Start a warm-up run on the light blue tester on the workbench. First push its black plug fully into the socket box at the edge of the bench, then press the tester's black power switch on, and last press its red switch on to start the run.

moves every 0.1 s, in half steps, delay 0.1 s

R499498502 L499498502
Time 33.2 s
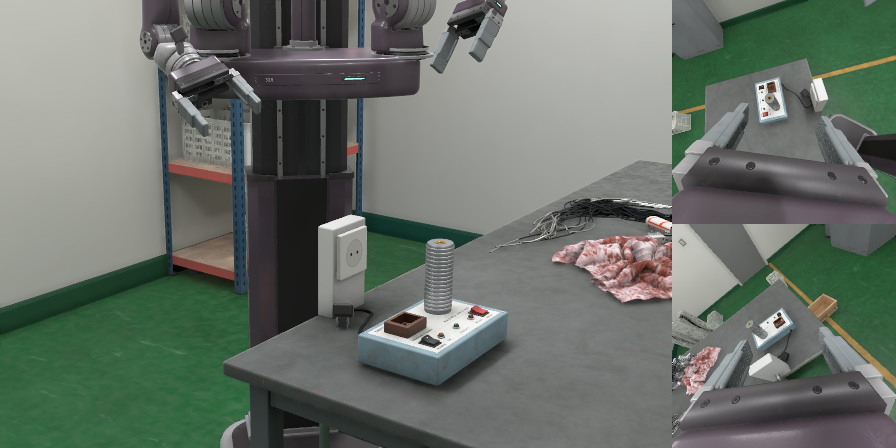C515 R457564629561549438421528445094e426468675 L553543655461573444444529578094e546446715

R499504502 L500502500
R500514500e500516500 L500514500e500516500
R500528500e502530501 L500530500e499532502
R500540500e500542500 L501540503e500542500
R499550502e498550495 L501550503e507544494
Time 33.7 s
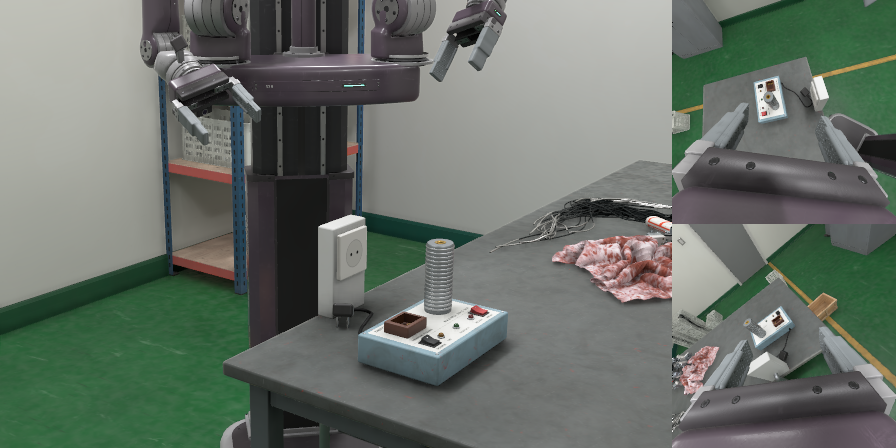C515 R457569629561549438421528445094e426471674 L553548655461573445444529578094e546449715

R501550503e498550495 L500550500e505546494
R500544500e499546497 L500544500e501544498
R500540500e502542501 L499540502e499542502
R499540502e502542501 L499540502e499542502
R501540503e500542500 L499540502e499542502
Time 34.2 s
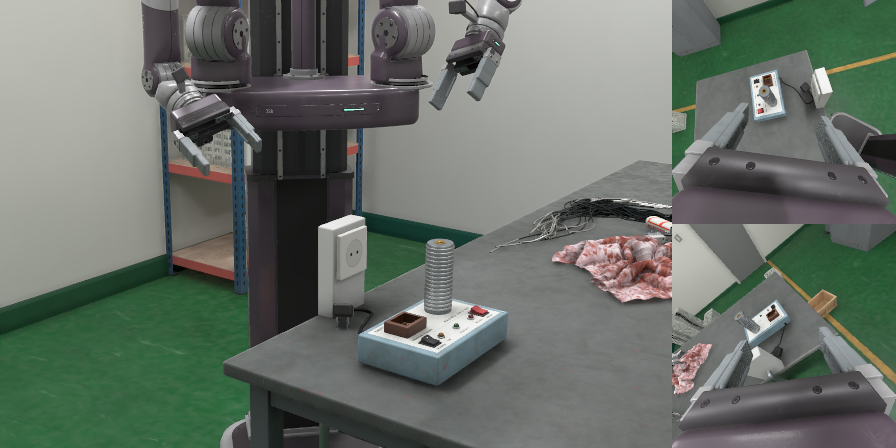C515 R457582629561549438421528445094e425484673 L553561655461573444444529578094e547461714

R499542502e500542500 L499542502e500542500
R499542502e500542500 L499542502e500542500
R500536500e501538503 L500538500e496542503
R500526500e505530509 L500526500e491538509
R499514502e505516509 L501512503e492522507
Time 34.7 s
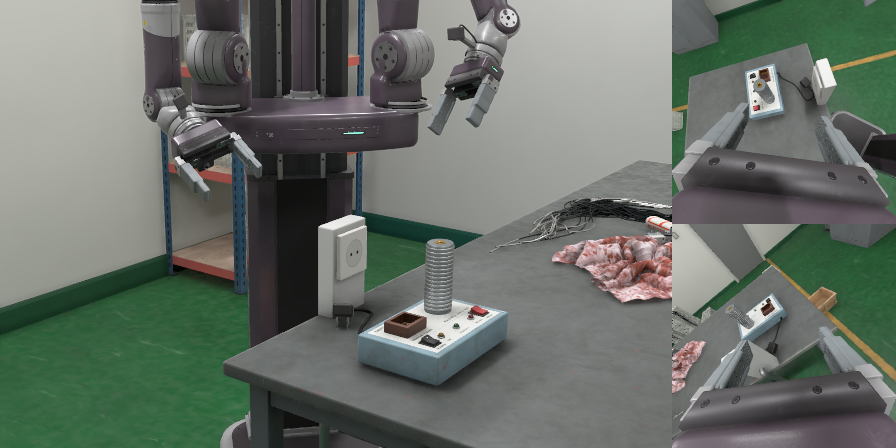C515 R457593629561549438421528445094e425496674 L553572655461573445444529578094e547473714

L501502503
hold
hold
hold
L498508499509500495500
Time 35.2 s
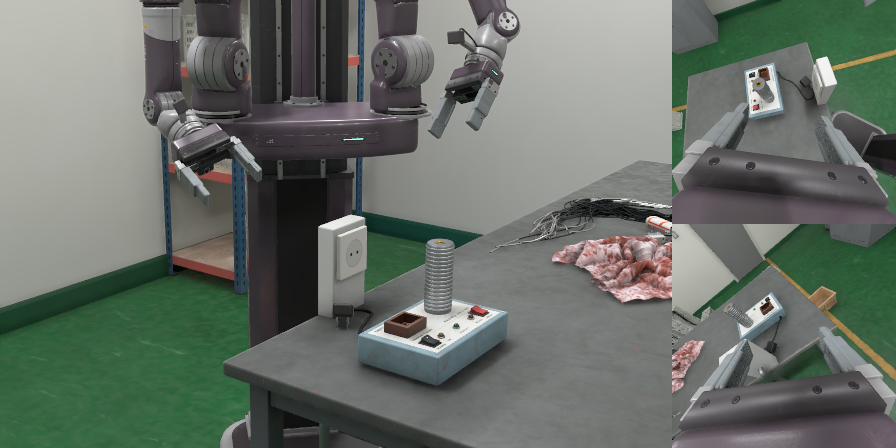C515 R457594629561549438421528445094e426498675 L553573655461573444444529578094e546476715

L495516497518498491500
Re502500501 L492526494526498488500e499492479
L491534491530498483497
L490538489530498479500
L487542485529500476493
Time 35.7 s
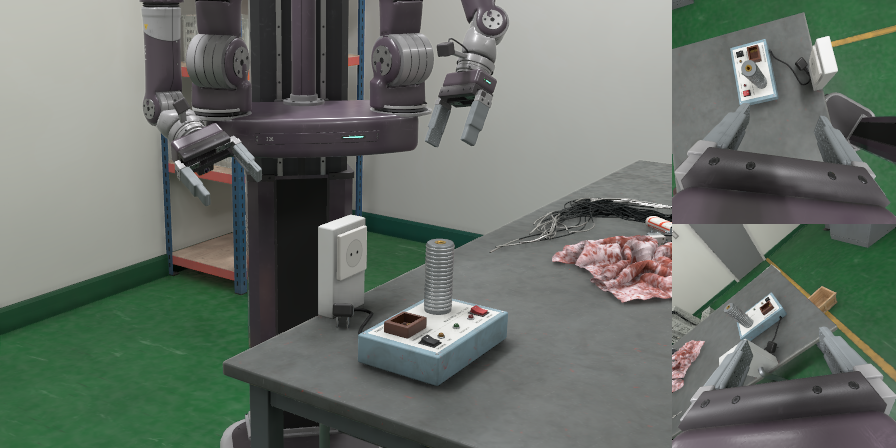C515 R457594629561549438421528445094e426498675 L552580653470587461446518582091e545474711

L484548482524502474500
L483554476519504469492
L479560470509508467500
L477566465498512468492
L473566463489516472500
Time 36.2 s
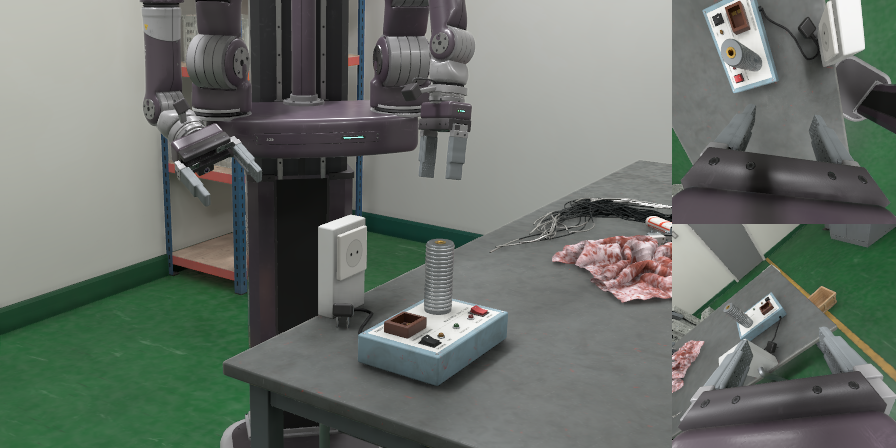C515 R457594629561549438421528445094e426498675 L547593646492597477453517587076e542478694

L472560462483520476493
R501498503 L473554467477522483500
L473550472475522488494e481562502
L474548476476524495500
L472548471475526501500
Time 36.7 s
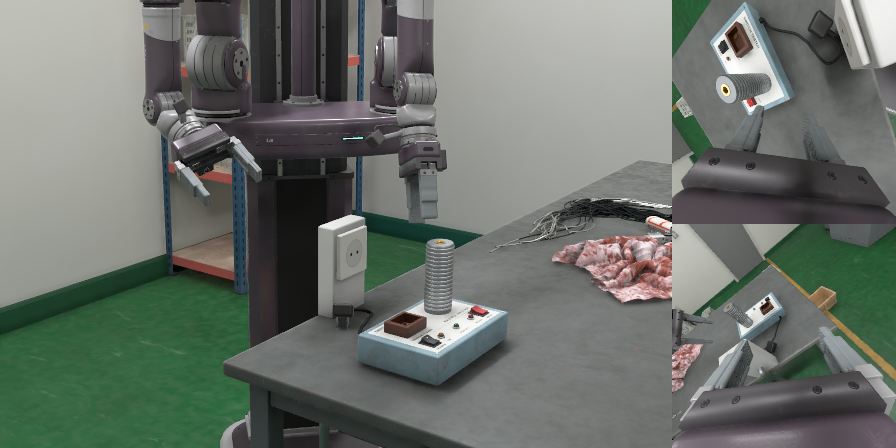C515 R457594629561549438421528445094e426498675 L539611635506591460477541588055e535492684

L471548473475528506500
L469546476477528511500
L471544482482528518500
L471542486486528520500
L472538489491528524500
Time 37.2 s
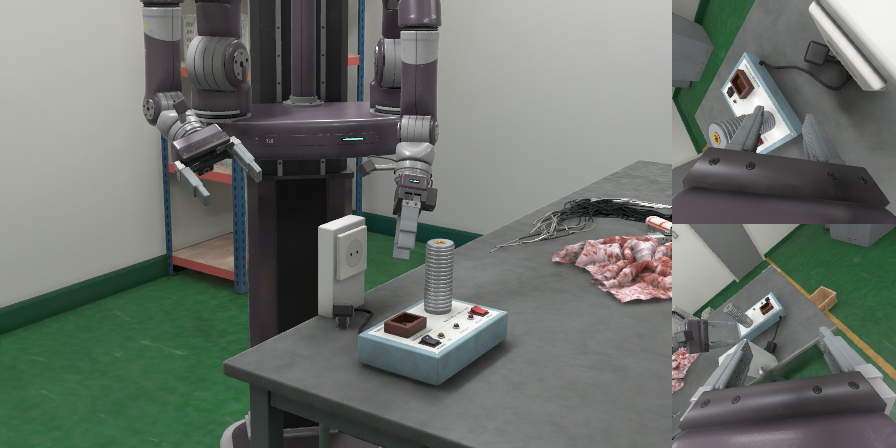C515 R457594629561549438421528445094e426498675 L530624628484581444495556583055e537508675

L475534492494526526500
L478532496501524527500
L479528497502524528500
L483524499506522529500
L485522499509522528500
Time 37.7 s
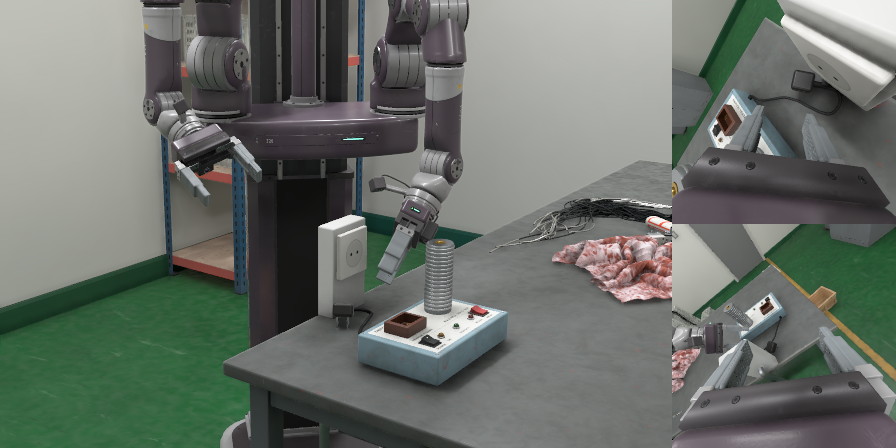C515 R457594629561549438421528445094e426498675 L522633625452572450501557582055e547522665

L486520502511520528500
L485518504513520528500
L485516504514520527500
L487514505517520526500
L489510504516516523500
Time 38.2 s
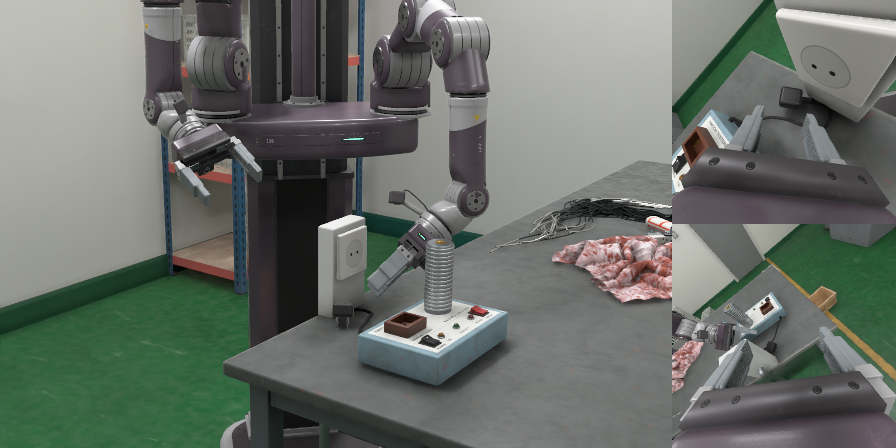C515 R457594629561549438421528445094e426498675 L517639626426561471504547588055e555535658

L491508505512512517500
L494504504506508510500
hold
hold
hold
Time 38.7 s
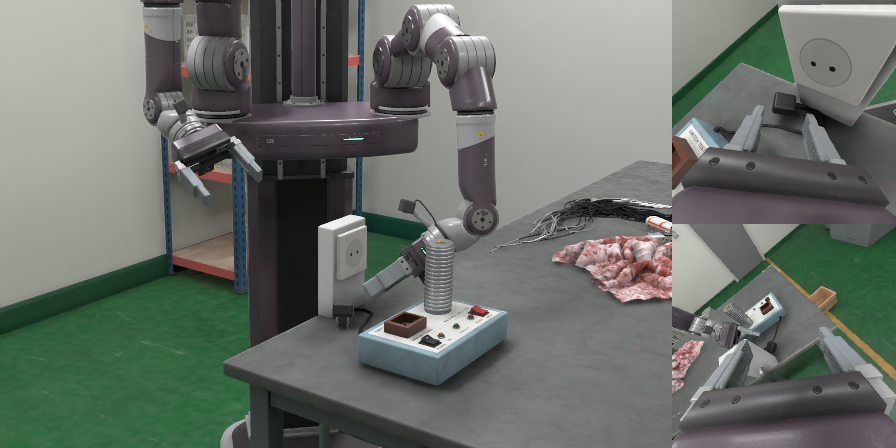C515 R457594629561549438421528445094e426498675 L515640626418554482506540591055e557543655

hold
hold
L501498503
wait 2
L481512498
L465526494499500502500
L463526494
L469522494
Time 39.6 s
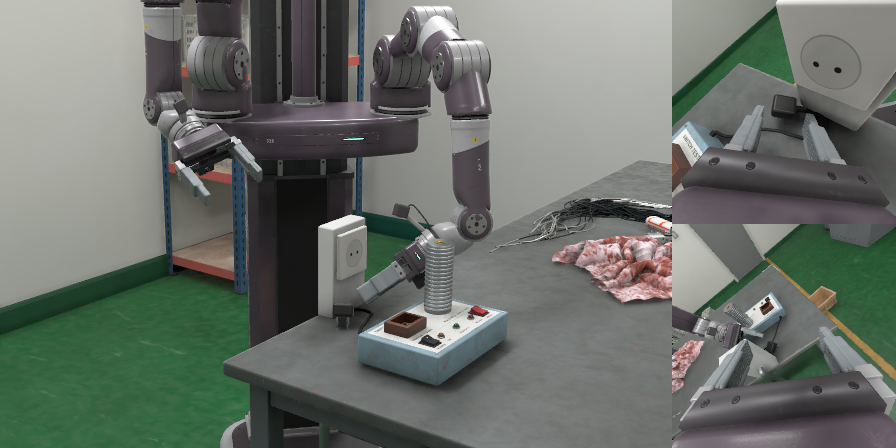C515 R457594629561549438421528445094e426498675 L512643625418554482506540591055e555546654

L478516496
L486510498
L494504499
hold
hold
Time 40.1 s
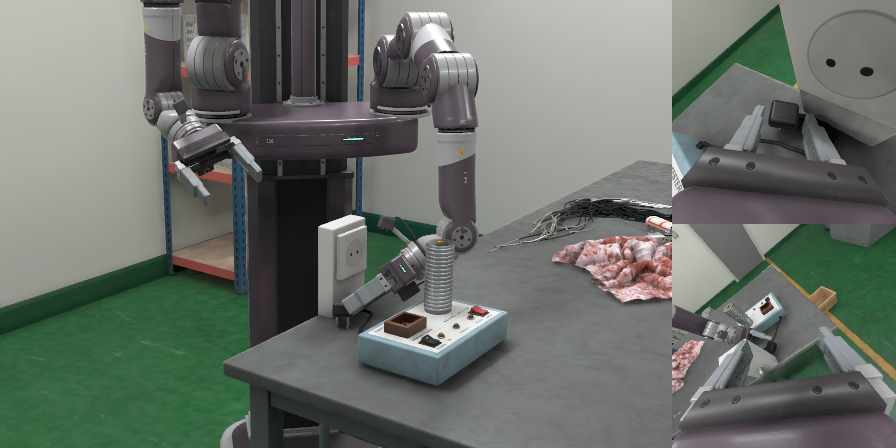C515 R457594629561549438421528445094e426498675 L506647624418554482506541591055e551550653

L499498502498498499460
L500500500499498497460
L500500500501500498460
L501502503500500500490
L501502503500500500490
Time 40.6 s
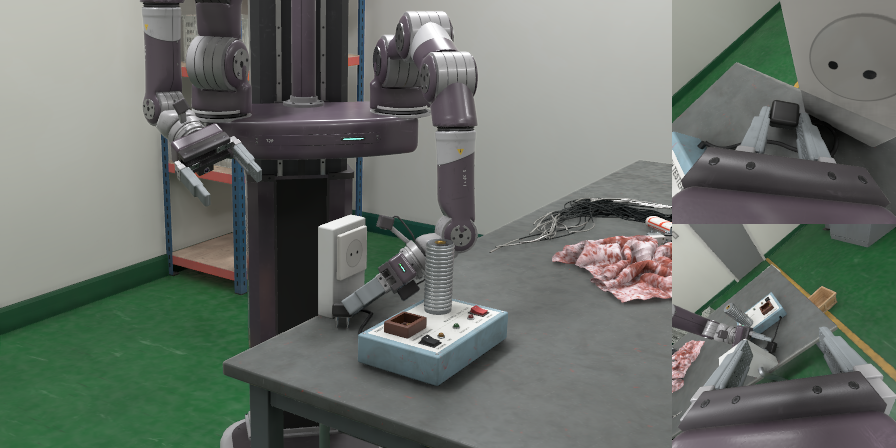C515 R457594629561549438421528445094e426498675 L506647624418554481506541591039e550549653

L501502503500500500490
hold
L499502502501500498500
hold
hold
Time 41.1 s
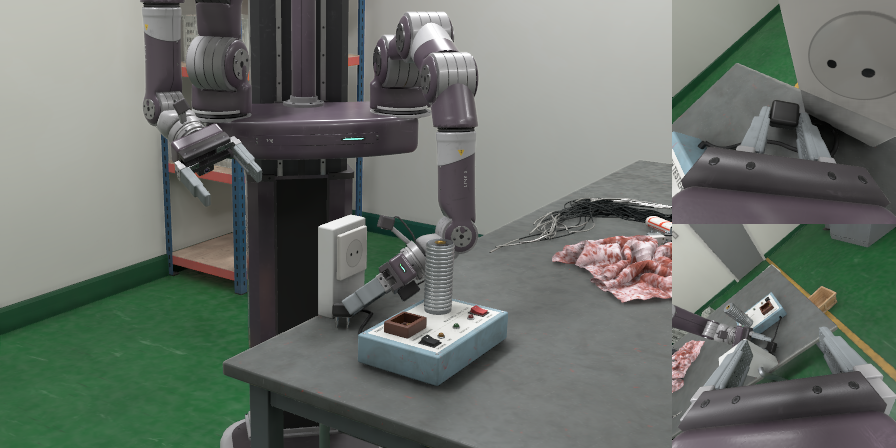C515 R457594629561549438421528445094e426498675 L506647624418554481506541591039e550550653

L504490502492502494500
L508480502484504488500
L512470503478510485500
L512468503472514484500
L512470503470516484500
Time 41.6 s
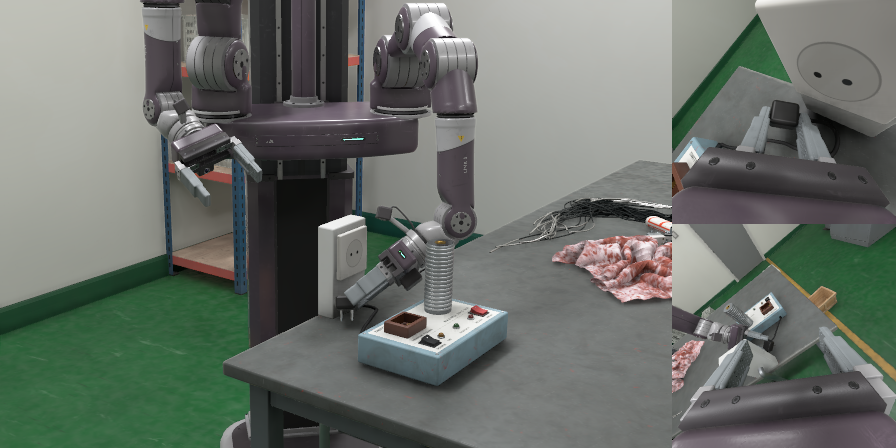C515 R457594629561549438421528445094e426498675 L508643624422559477514552584039e550543654

L512474503472516484500
L512478503472518484500
L510480502472520484500
L510482502472520484500
L510482502472520484500
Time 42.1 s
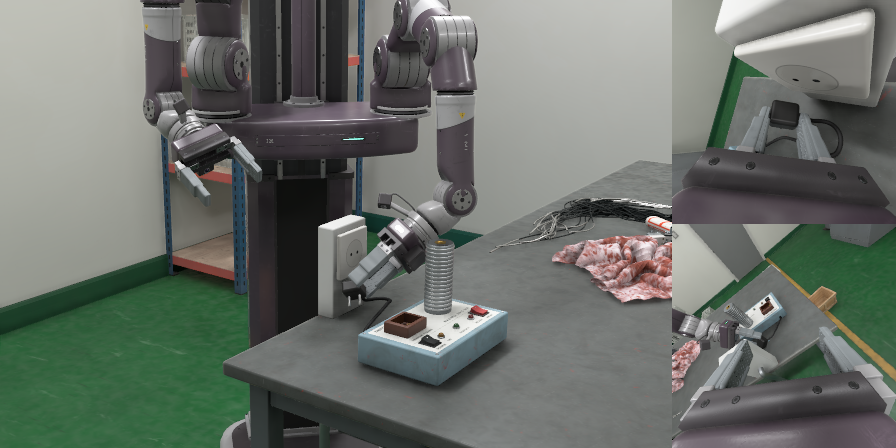C515 R457594629561549438421528445094e426498675 L511637624427563473536569563039e550534657

L510484502472520484500
L508486502472520484500
L508488502474520485500
L507488503474520485500
L507488503472520484500
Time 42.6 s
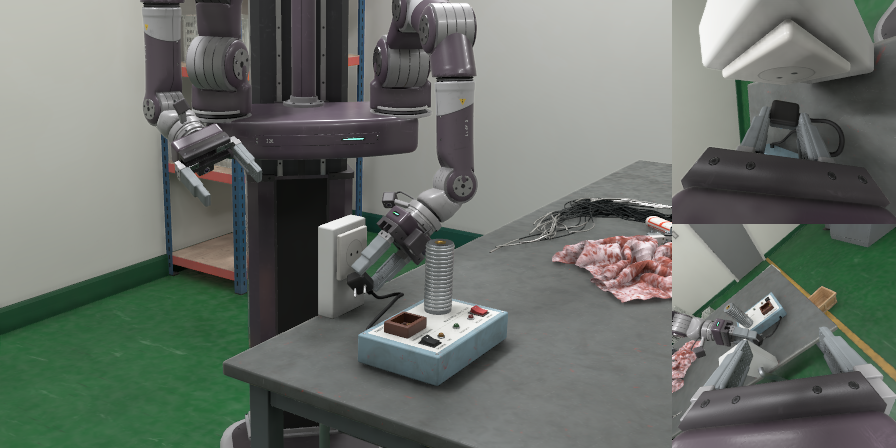C515 R457594629561549438421528445094e426498675 L513633625432566469556575535039e550529660

L508488502471520486500
L508490502471520486500
L508492502472520484500
L508492502472522484500
L507492503471522486500
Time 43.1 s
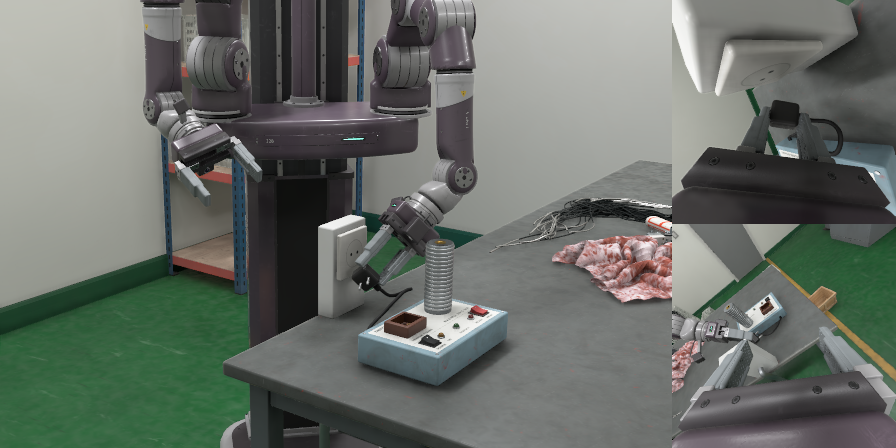C515 R457594629561549438421528445094e426498675 L516631625435567464571570503039e550526664

L505492503473520487500
L505492503472520484500
L506492501472520484500
L506492501471520486500
L505494503470520488500
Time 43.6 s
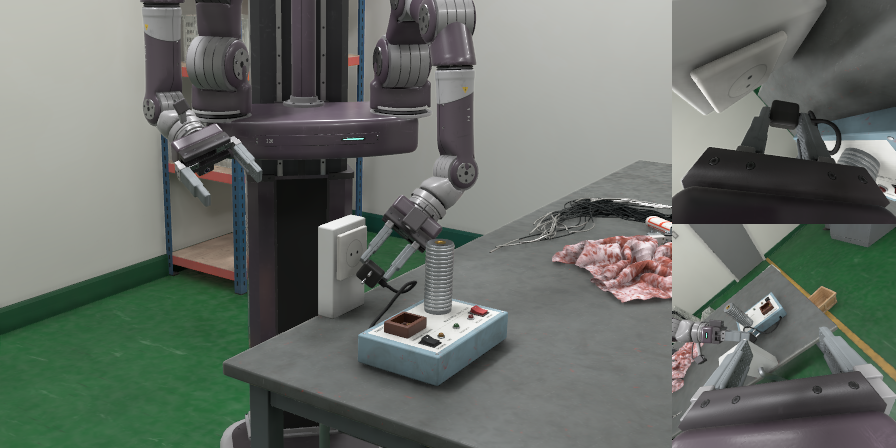C515 R457594629561549438421528445094e426498675 L517630625437566459577558475039e550525667

L505494503471518486500
L505494503471518486500
L504492502470520488500
L504494502470520488500
L505494503471518486500e503508517
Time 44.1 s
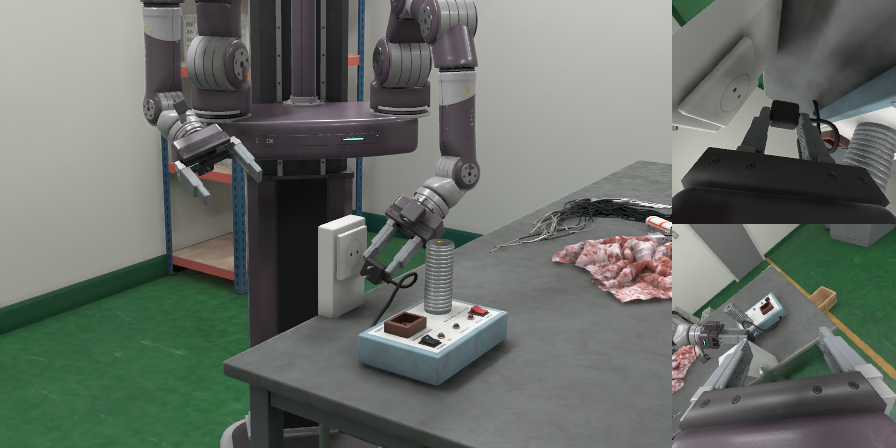C515 R457594629561549438421528445094e426498675 L519628625437561453576535445039e551526670

Re496498494 L505494503469518485500
L503494504468520487500
L502496501470518488500
L504498502470518488500
L504494502468518489500
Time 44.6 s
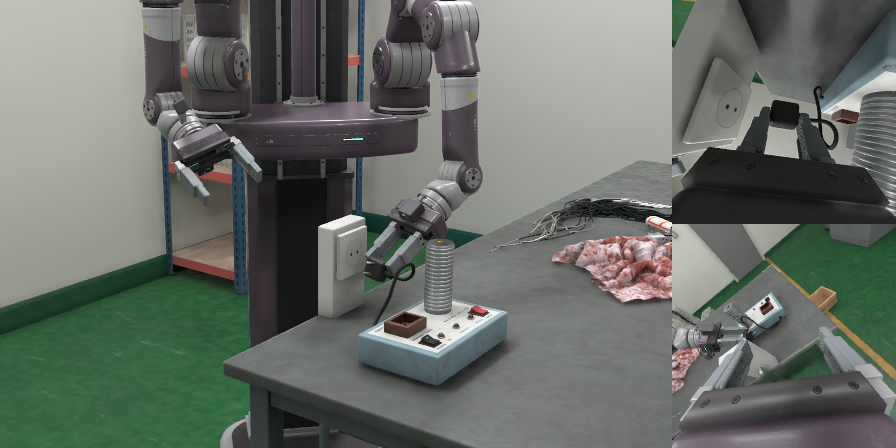C515 R457594629561549438421528445094e426498675 L520627625436555447567507426039e552529673

L503494504468518489500
L503494504468518489500
L503496504469518490500
L504496502469516490500
L503496504468516489500
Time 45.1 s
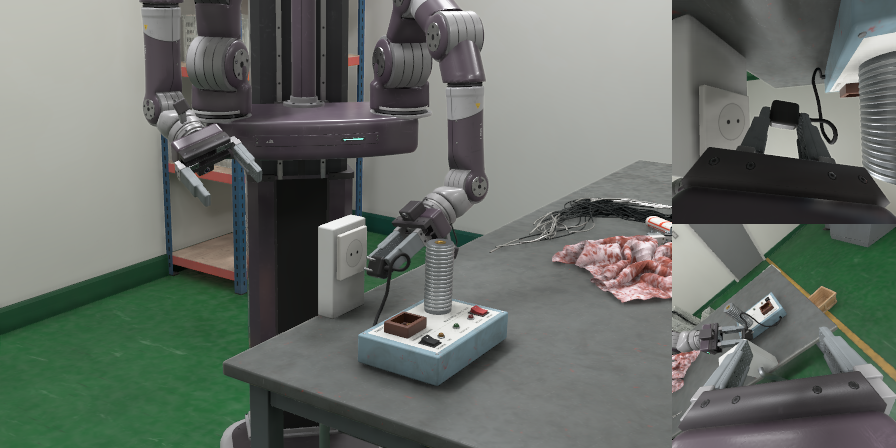C515 R457594629561549438421528445094e426498675 L521627626432546443553477418039e554533675

L501494503467518491500
L500496504467518491500
L500496504467516491500
L501496503467516491500
L500496504467516491500
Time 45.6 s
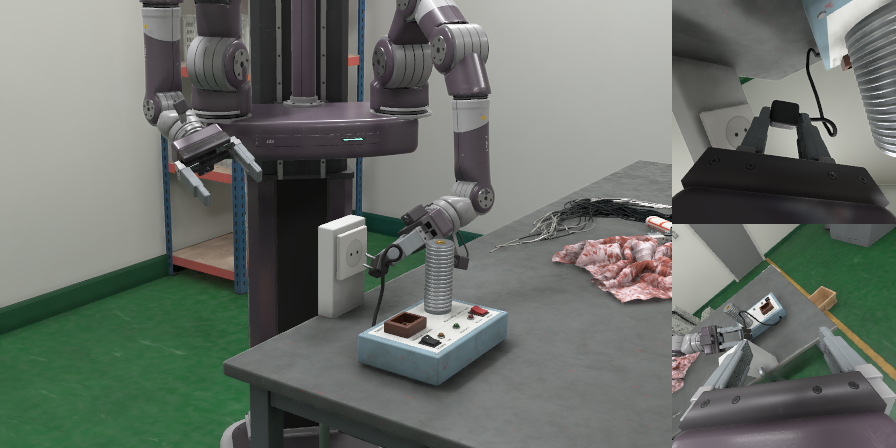C515 R457594629561549438421528445094e426498675 L521626626427536442538451422039e557539676

L500496504466516493500
Re498500499 L500496504466518493500e506530507
L500496504468518493500
L498496504467516495500
L497498505465516494500
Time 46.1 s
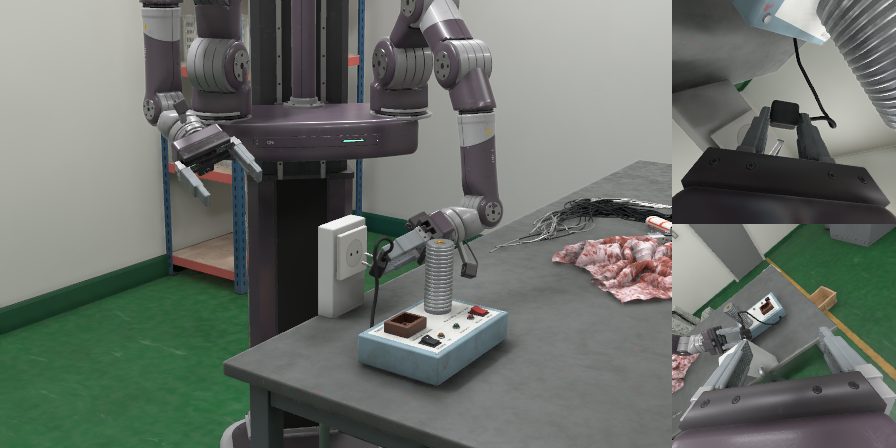C515 R457594629561549438421528445094e426498675 L521626627420524446520424438039e559546678

L499498506465516494500
L499496506465516494500
L497496505465516494500
L497498505466516497500
L495498506466518497500
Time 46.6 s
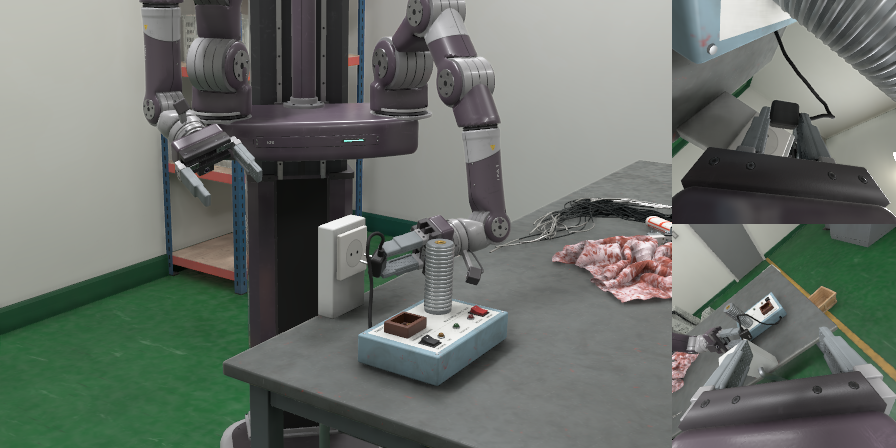C515 R457594629561549438421528445094e426498675 L521626627413512453507407463039e560554677

L495498506464518496500
L495500506466518497500
L497500507467516500500
L497498507470514499500
L496496505476510500500
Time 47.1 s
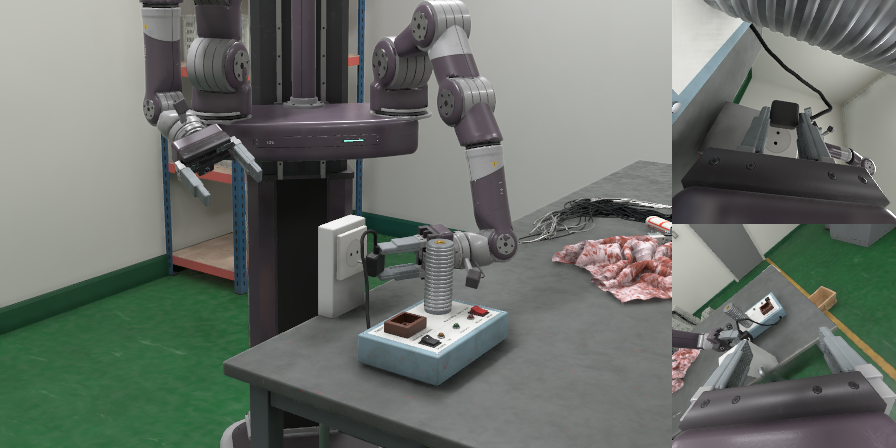C515 R457594629561549438421528445094e426498675 L520627628407503464501401489039e561563676

L496496503487506500500
hold
hold
L499494515497502501500
L500494529496502503500
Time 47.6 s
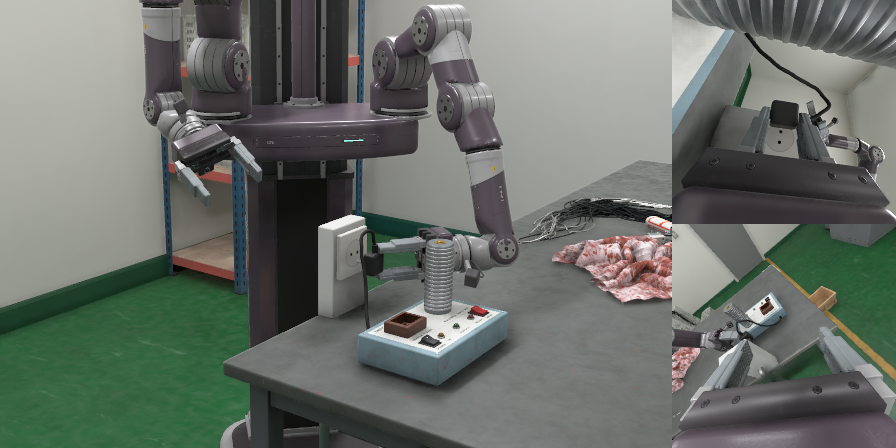C515 R457594629561549438421528445094e426498675 L519627629405500468500400500039e561565675

L497494530
L495494524
L494494517496502503500
L492494512
L490496511
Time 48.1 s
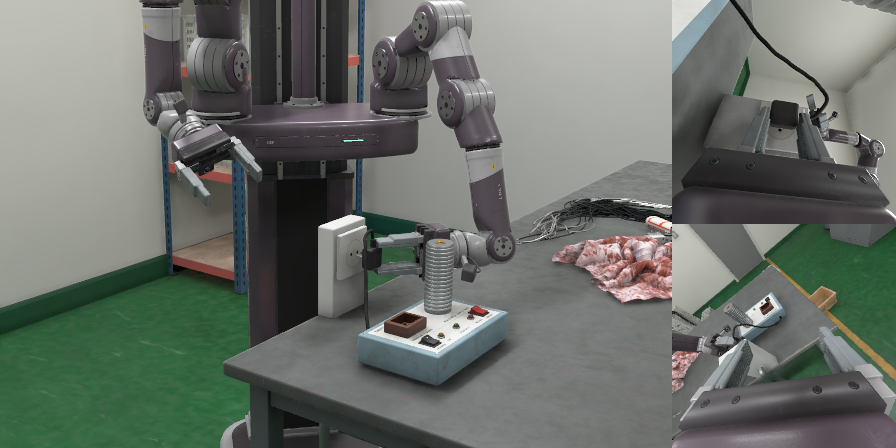C515 R457594629561549438421528445094e426498675 L519626635405499468501400501039e561564677

L490498511
L489498510
L489496510
hold
L497496505
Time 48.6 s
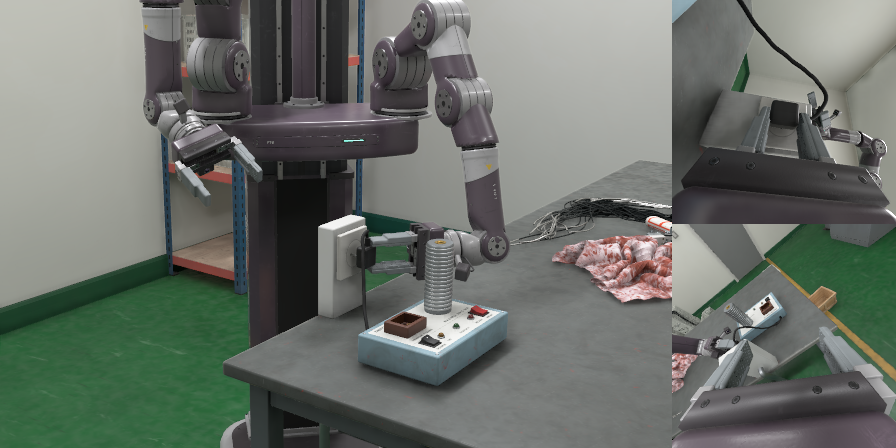C515 R457594629561549438421528445094e426498675 L516626636405499468501400501039e560563678

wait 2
L491496509
L485496513499504502500
L482496514
L481496513
L478496514499506502500
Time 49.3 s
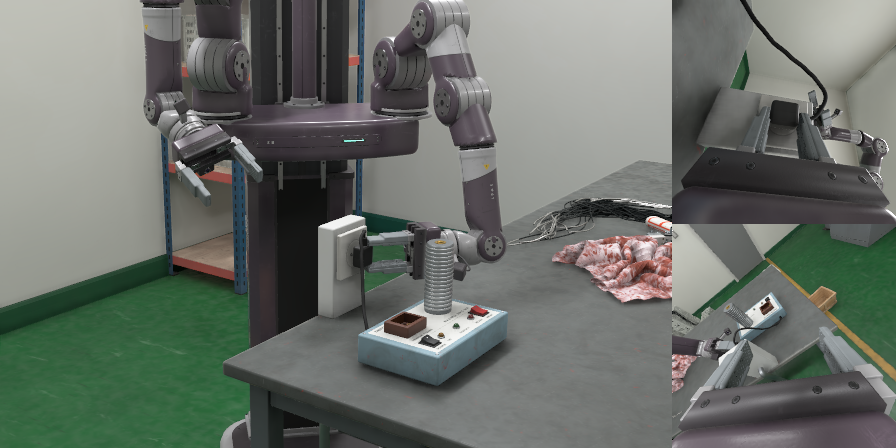C515 R457594629561549438421528445094e426498675 L515626637405499468501400501039e559563678

L473496516500508500500
L468496516
L468496516501508503500
L468496516
hold
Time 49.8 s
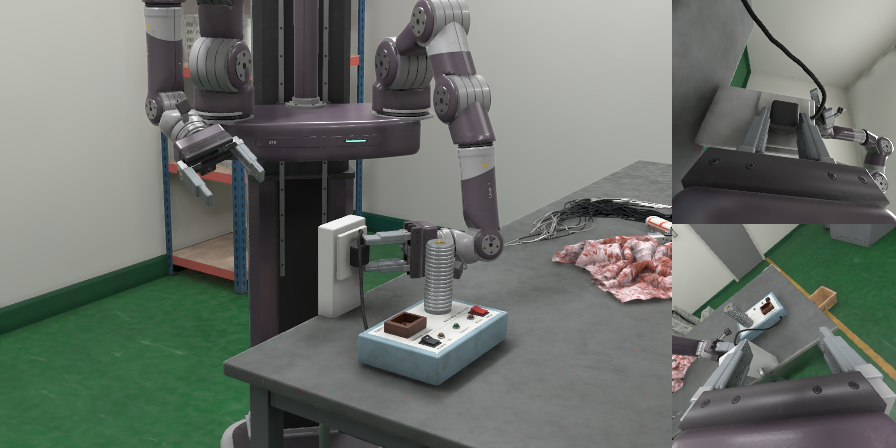C515 R458594629561549438421528445094e425498675 L513626638405500470500400502039e558562678

R492498503
R494498504
L467496518
L465496519501508503500
hold
L479496512501506503500
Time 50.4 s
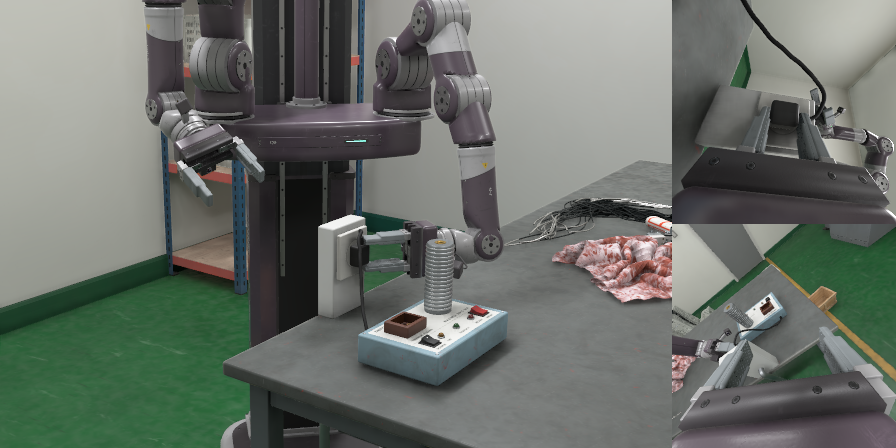C515 R458594629561549438421528445094e425498675 L513626638405500470499400502039e558561678

L494498508499502502523
R494498504 L497498505
hold
R502498501 L498496499
R503500499 L500498500
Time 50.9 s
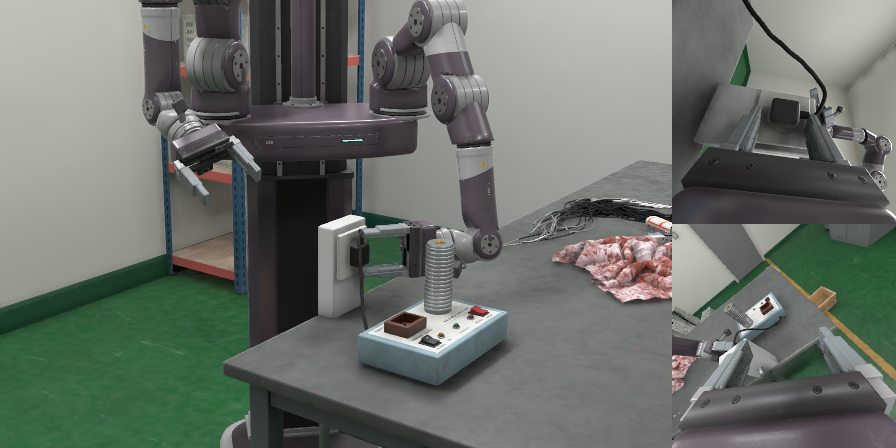C515 R457594629561549437421528446094e425498675 L513626639405499470500400502062e558562678

L500498500500500500500
hold
hold
L521498503
L545494504502500496500
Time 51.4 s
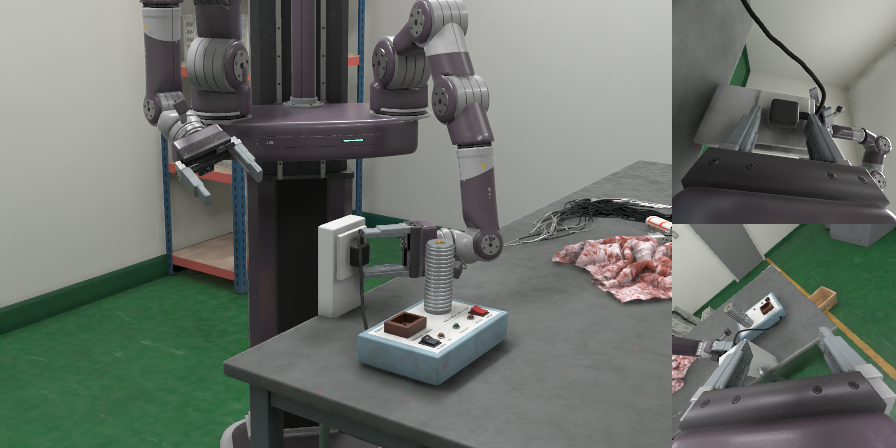C515 R457594629561549438421528445094e426498674 L513626639405499470500400502062e559562678

L547468503505498485500
L538440498508496473500
L527432491509492467500
L517438479510490465485
L510446465512490466500
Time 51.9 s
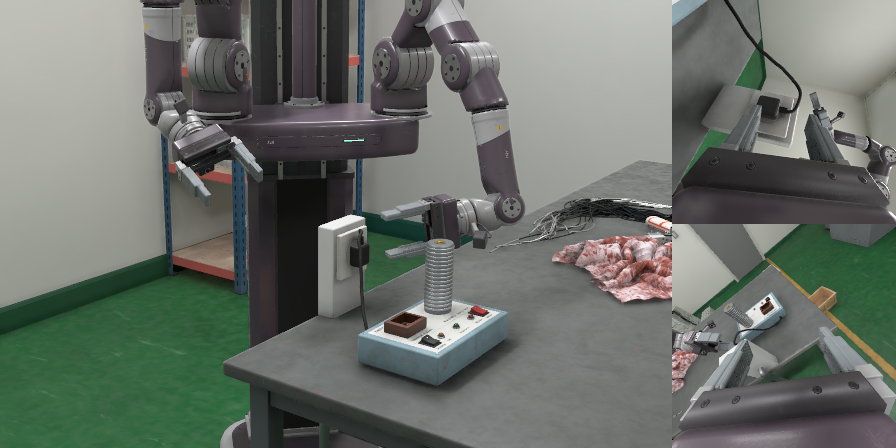C515 R457594629561549438421528445094e426498674 L524616638407517467483402496062e562544682

R500498500 L509454453513488468487
L506462445513486468500
L502466439511486468486
L500474436511484468500
L500480431510482469488
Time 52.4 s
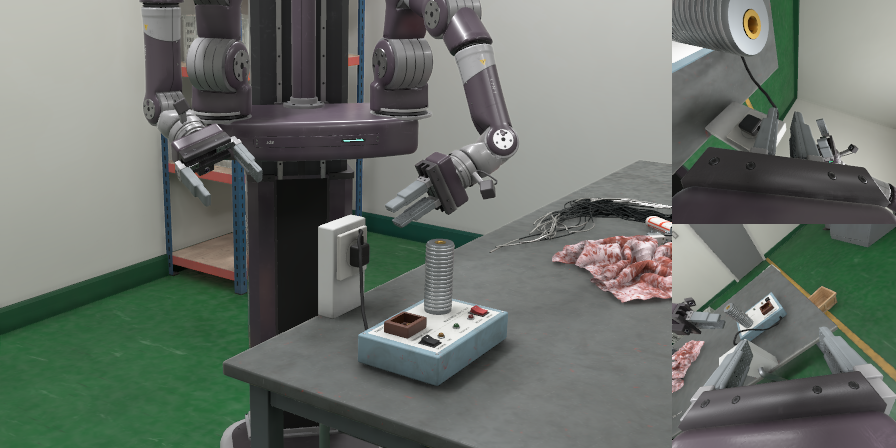C515 R457594629561549438421528445094e426498674 L525604624422549460455413481020e553522686

L499488427510482469500
L501496423510482469494
L502504417510482469500
L503514415510482469500
L508530413508482469500
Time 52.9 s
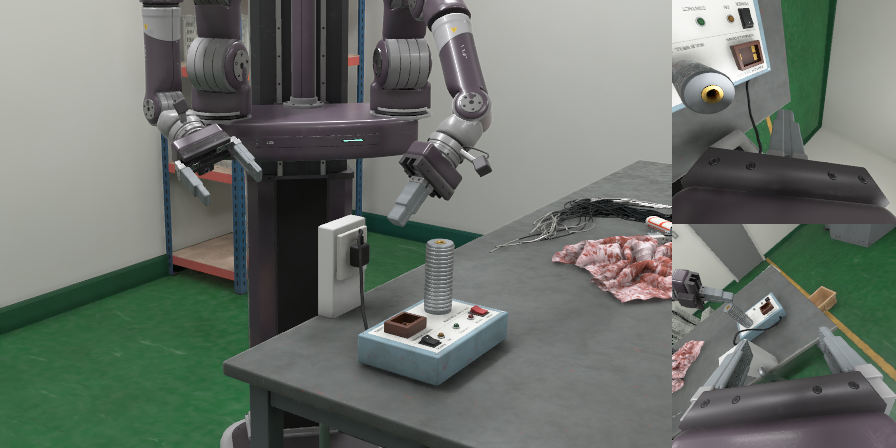C515 R457594629561549438421528445094e426498675 L525603604447572456437431464000e545515680

L513546413508482469500
Re502500501 L519562418507484470500e482534416
L525574428508488475500
L532584442505490480500
L536588457503494484500
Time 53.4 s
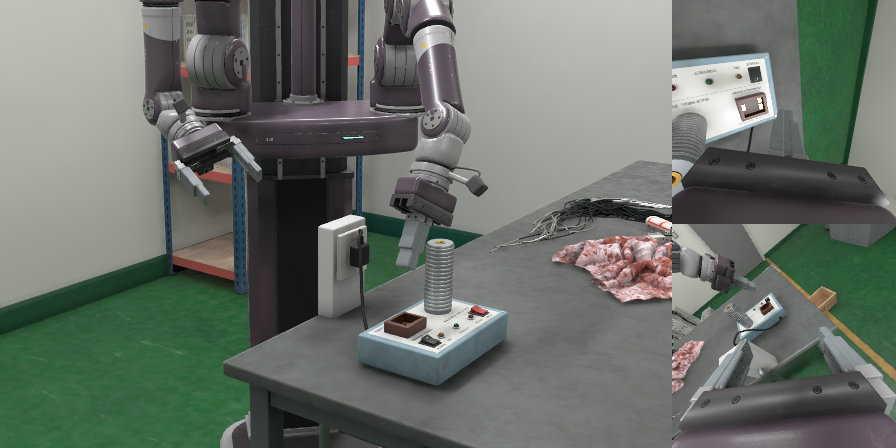C515 R457594629561549438421528445094e426498675 L528614582472586457428452450000e540523659

L530570474502496487500
L521548488
L512526499
L507510503501500498500
L503502504
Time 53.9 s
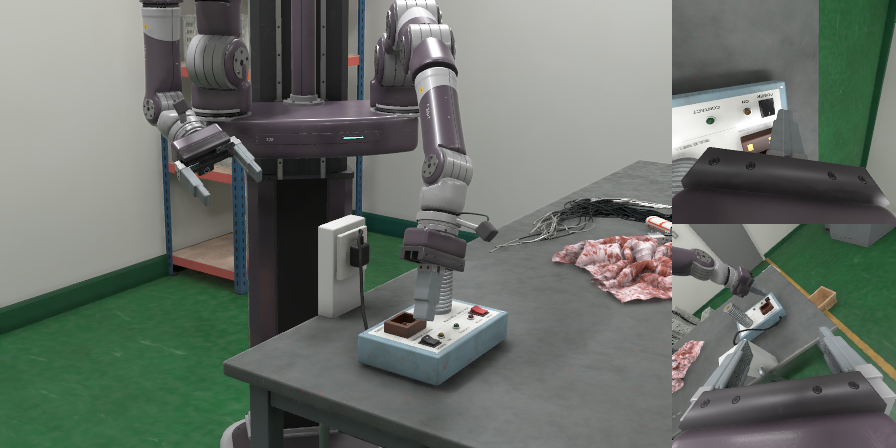C515 R457594629561549438421528445094e426498675 L535632573483590459426461446000e540538652

hold
hold
hold
L501514503
L498528504
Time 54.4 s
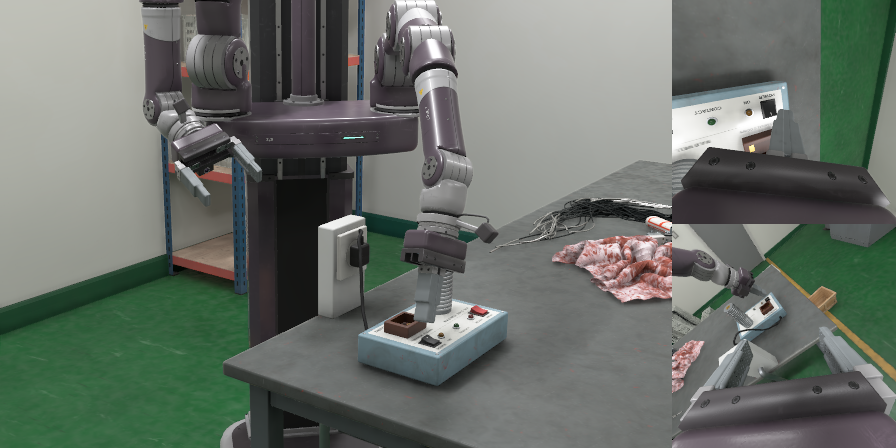C515 R457594629561549438421528445094e426498675 L535633573484590459425462446000e540538652

L498530504
L501526503500498500500
L501522503
L501522503
L501522503
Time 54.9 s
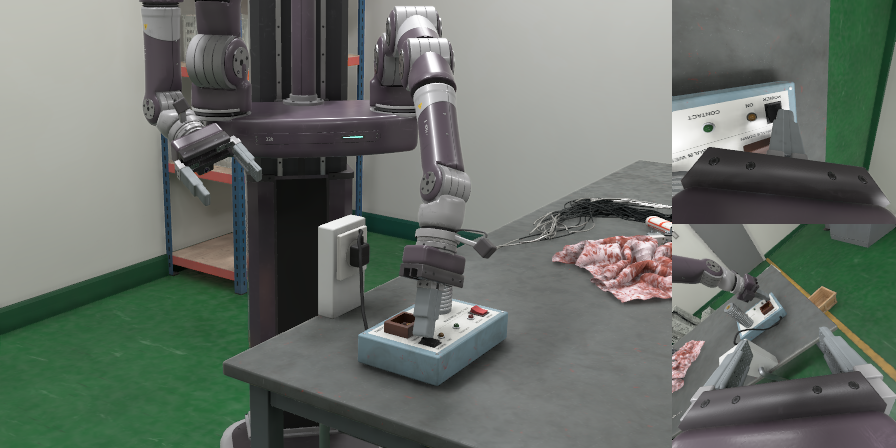C515 R457594629561549438421528445094e426498675 L535639573484590458426462445000e540543651

hold
hold
L502494501
L505474503
L524448505503504504500
